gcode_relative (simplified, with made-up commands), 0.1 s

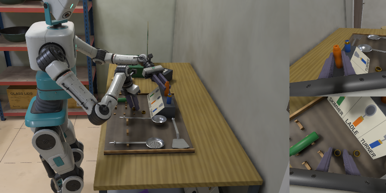R 447 -58 29, 27 20 -94, 61 -79 0, 36. L 636 -36 129, 36 -86 -35, -92 -39 1, 24. Base. Camera 219 -1427 794, 18 87 -45, 98 -19 2

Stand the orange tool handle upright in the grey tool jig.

T2 G91 G1 X-0.2 Y0.3 Z-8.8 A0.0 B0.0 C0.0 S0.0
